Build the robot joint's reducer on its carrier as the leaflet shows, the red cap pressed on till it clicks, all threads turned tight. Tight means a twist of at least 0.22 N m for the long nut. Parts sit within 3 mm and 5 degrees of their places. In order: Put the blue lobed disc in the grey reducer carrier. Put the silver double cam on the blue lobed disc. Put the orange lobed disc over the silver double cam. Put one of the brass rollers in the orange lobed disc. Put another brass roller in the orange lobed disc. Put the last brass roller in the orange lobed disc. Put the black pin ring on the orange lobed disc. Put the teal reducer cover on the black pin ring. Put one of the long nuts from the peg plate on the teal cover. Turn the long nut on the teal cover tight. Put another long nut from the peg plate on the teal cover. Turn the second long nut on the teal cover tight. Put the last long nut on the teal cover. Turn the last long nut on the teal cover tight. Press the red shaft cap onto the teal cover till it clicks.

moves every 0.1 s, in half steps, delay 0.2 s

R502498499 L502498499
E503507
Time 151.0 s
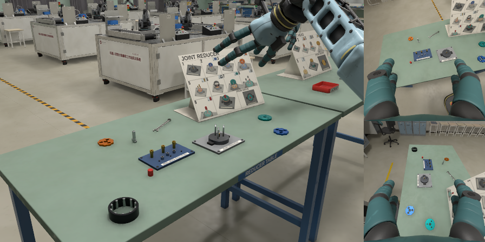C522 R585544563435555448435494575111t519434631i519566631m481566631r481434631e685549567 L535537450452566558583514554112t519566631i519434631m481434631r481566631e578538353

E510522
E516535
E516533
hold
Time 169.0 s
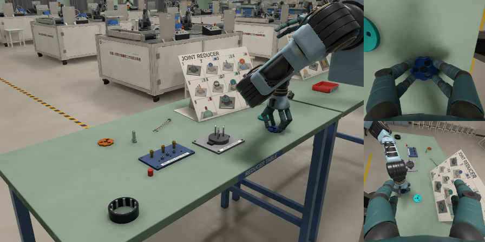C522 R609545589424557469450479584111t519434631i519566631m481566631r481434631e713548579 L592626551500600500560500420031t519523630i519475630m481475631r481523630e553568484

Lt500494499i500509498m500510498r500492498
Lt500493498i500511497m500511497r500490497
Li500512497m500513497r500489497
Lt500492498i500514496m500514496r500488497
Lt500491498i500515496m500515496r500486496
Lt500490497i500516495m500516495r500485495
Lt499490497i500518495m500518495r500484495
Lt499489497i500519494m500519494r500483494
Lt499488496i500520493m500520493r500481493
Lt499487496i500521493m500522493r500480493
Li500523492m500523492r500479492
hold
L501500497
L499478496e491490504
L497446495504498499500
L486406490513498498500t499489496i500519493m500519493r500482493
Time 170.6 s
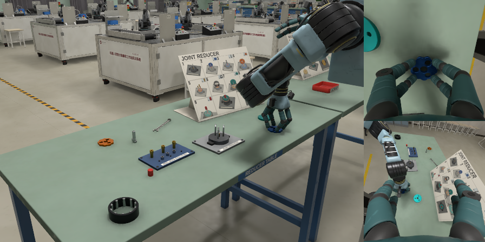C522 R609545589424557469450479584111t519434631i519566631m481566631r481434631e713548579 L592626551500600500560500420030t519522630i519476631m481477631r481521630e553568485

L471382481523496499500t499490497i500516495m500517495r500484495
L439384466535496503500t499489496i500519493m500519493r500482493
L409400452542494506500t499487496i500521493m500521492r500480493
L380434438534494508500t499486495i500522492m500523491r500478492
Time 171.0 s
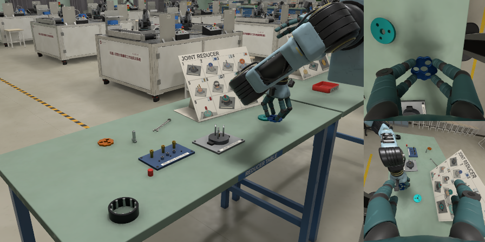C522 R609545589424557469450479584111t519434631i519566631m481566631r481434631e713548579 L589611549500600509561507421030t519522630i519476631m481477631r481521630e548566482

L364464432518492510500e423462376
L354486431499492510500
L349496432483492507500
L348498433468494499500
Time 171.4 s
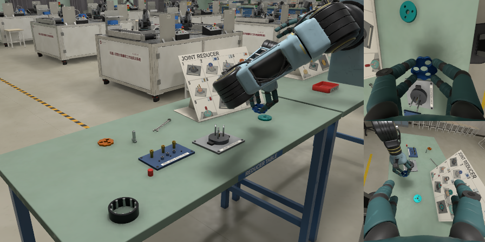C522 R608545589424557469450479584111t519434631i519566631m481566631r481434631e713548579 L570601540495596526563523426030t519522630i519476631m481477631r481521630e534562464

L351502433460494493500
L363508437463494488500
L380516445472496490500
L416526460
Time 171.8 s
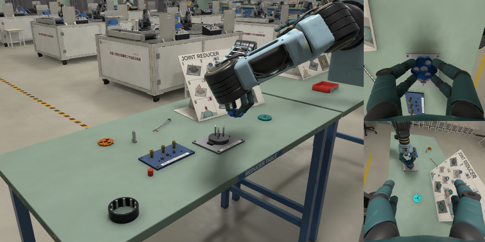C522 R609545589424557469450479584111t519434631i519566631m481566631r481434631e713548578 L545601529495599509566510426030t520522630i519476631m481477631r481521630e527554451

L449530474493498497500
L477524487
L491512494t499488496i500520493m500520493r500481493
Lt499491497i500515495m500515495r500486495
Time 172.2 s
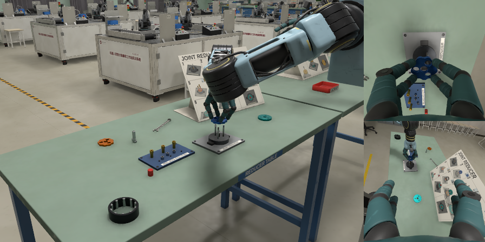C522 R608545589424558469450479584111t519434631i519566631m481566631r481434631e713548578 L531605522500600500568500426030t520522630i519476631m481477631r481521630e525551446

hold
hold
L506502501498500501500
L511508502498500504500
L512518504
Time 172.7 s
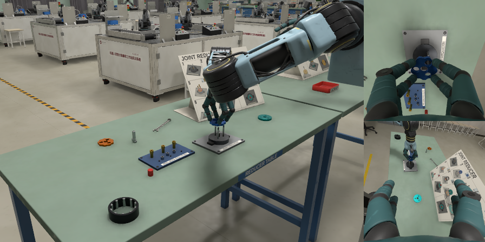C522 R608545589424557469450479584111t519434631i519566631m481566631r481434631e713548578 L530606522500600500568500426030t520522630i519476631m481477631r481521630e526551445

L508528502
L503534501
L501538497
L501538497
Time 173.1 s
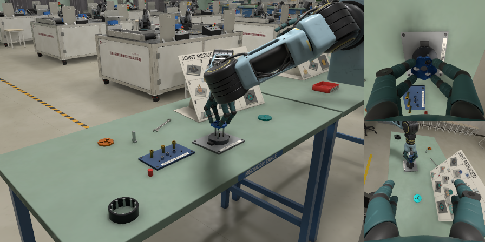C522 R608545589424557469450479584111t519434631i519566631m481566631r481434631e713548578 L532610523498600499568500427030t520522630i519476631m481477631r481521630e526553447

L501534497500502500500i500517495m500517495r500485495
L502528499i500515495m500515495r500486495
L501520497500500500500
L501512497
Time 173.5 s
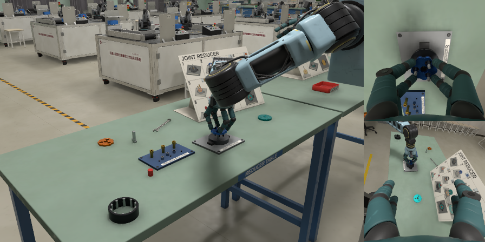C522 R608545589424558469450479584111t519434631i519566631m481566631r481434631e713548578 L532616523498600499567500426030t520522630i519476631m481477631r481521630e527555447

hold
hold
hold
hold
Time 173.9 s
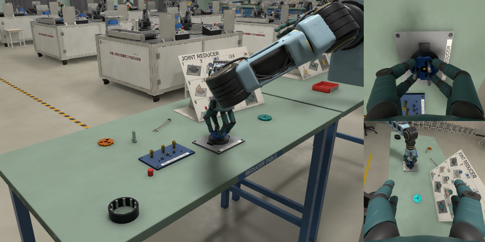C522 R608545589424558469450479584111t519434631i519566631m481566631r481434631e713548578 L532618523498600499568500426030t520522630i519476631m481477631r481521630e528556447

hold
L503500498
L503502498
L503506498
L501508497
L501510497
L499510498
L501508497
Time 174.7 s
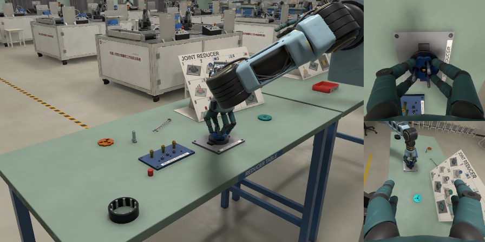C522 R608545589424557469450479584111t519434631i519566631m481566631r481434631e713548578 L532619523498600499568500426030t520522630i519476631m481477631r481521630e528556447

L501506497
Lt499489497i500518494m500518494r500483494
Lt499488496i500520493m500520493r500481493
L499500498t499486496i500523492m500523492r500479492
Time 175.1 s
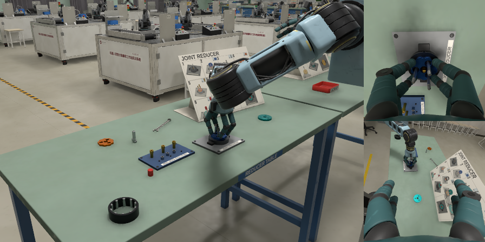C522 R609545589424557469450479584111t519434631i519566631m481566631r481434631e713548578 L532620523498600499568500426030t520522630i519476631m481477631r481521630e528556448

hold
hold
L501500497t499486495m500522491
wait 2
Lt499487496i500521492m500521492r500479492
Lt499494498i500512496m500512496r500489496
Lt499505501i500498500m500497500r500504500
Lt499512501i500490501m500489501r500512501
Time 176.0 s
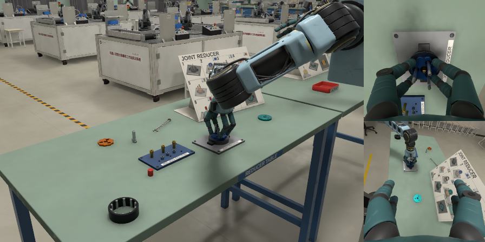C522 R608545589424557469450479584111t519434631i519566631m481566631r481434631e713548578 L532620523498600499568500426030t520522630i519476631m481477631r481521630e528556448

Lt499513501i500488501m500487501r500514501
Lm500490500
Lt500502500i500496500m500496500r500505500
Lr500501500
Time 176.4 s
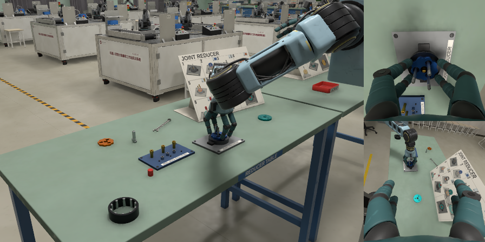C522 R608545589424557469450479584111t519434631i519566631m481566631r481434631e713548578 L532620523498600499568500426050t519534631i519468631m481468631r481532631e528556447

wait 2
L501474497t500492500i500509500m500508500r500492500
L501450497t500488500i500512500m500512500r500488500
L501426497511500505500t500489500i500512500m500512500r500488500
L502418496522500515500t500495499i500507499m500507499r500493499
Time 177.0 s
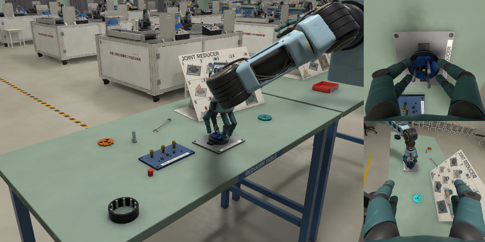C522 R608545589424557469450479584111t519434631i519566631m481566631r481434631e713548578 L532618523498600499568500426044t519530631i519470632m481469631r481531631e528556447

L502428496533500521500t500497500m500504500r500496500
L503444493537500523500t500494499i500509498m500509498r500492498
L502460496535502520500t500500501i500501500m500501500r500499500
L502470496527502516500t500501500
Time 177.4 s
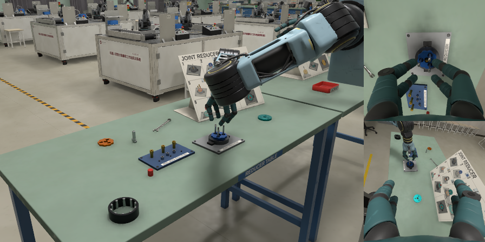C522 R608545589424557469450479584111t519434631i519566631m481566631r481434631e713548578 L532606523490599511567515427027t519521631i519479631m481479631r481522631e526552442

Li500497501
L502490499508500504500
hold
hold
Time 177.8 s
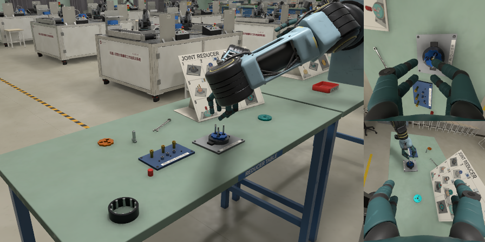C522 R608545589424557469450479584111t519434631i519566631m481566631r481434631e713548578 L532601523482595525564531430025t519521631i519480631m481480631r481521631e526550434

hold
hold
L501500497 B504505500
B512514500
B520524501
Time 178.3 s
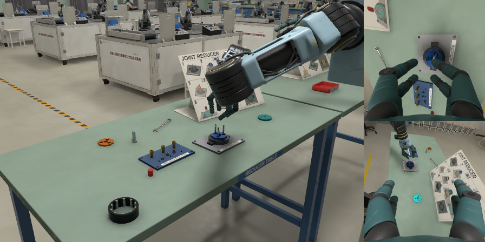C522 R608545589424557469450479584111t519434631i519566631m481566631r481434631e713548579 L532601523481595526564532430026t519521631i519480631m481479631r481521631e526550434

B527532501
B533540501
B538545501
B541548501
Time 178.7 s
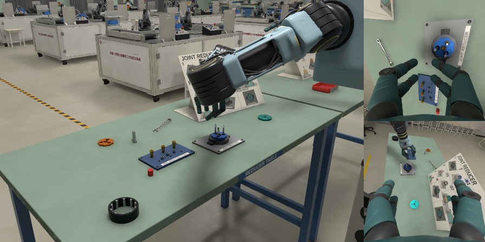C522 R594545588424557469449479584111t519434631i519566631m481566631r481434631e701547578 L517601522481595526564532431026t519521631i519480631m481479631r481521631e515549432

B541549501
B540548501
B538545502
B533540502
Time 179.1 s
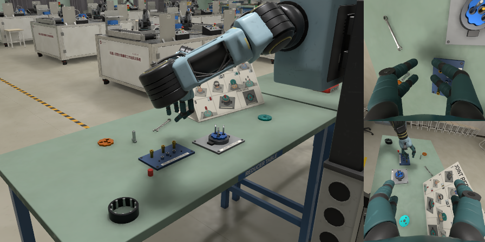C522 R566545586424558469449479584111t519434631i519566631m481566631r481434631e674548576 L490601520481595526565532431026t519521631i519480631m481479631r481521631e488550431

B527533501
B520524500
B513515500
hold
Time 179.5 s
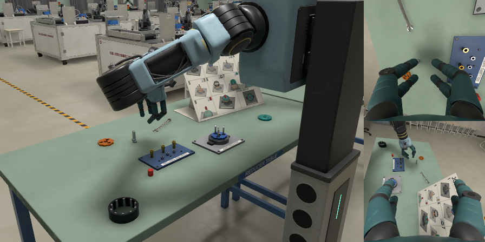C522 R544545584425558468449479583111t519434631i519566631m481566631r481434631e651548575 L468601517481595526565532431026t519521631i519480631m481479631r481521631e466549428

hold
hold
hold
hold
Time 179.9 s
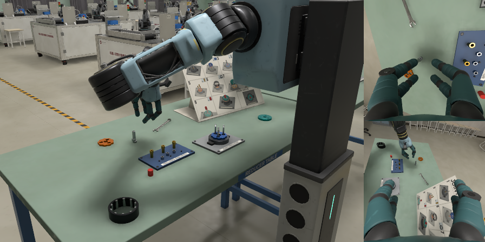C522 R542545584425557468449479583111t519434631i519566631m481566631r481434631e646548574 L466601517481595526565532431026t519521631i519480631m481479631r481521631e461549428

hold
hold
hold
L491498504495512503500
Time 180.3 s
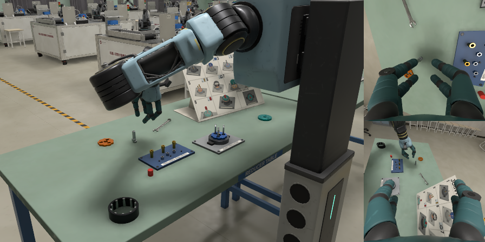C522 R541545584425558468449479583111t519434631i519566631m481566631r481434631e646548574 L466601517481595526565532431026t519521631i519480631m481479631r481521631e461550428

L476500511487526506500
L460500516479546511500
L455502519473560513500
L455502519468570513500
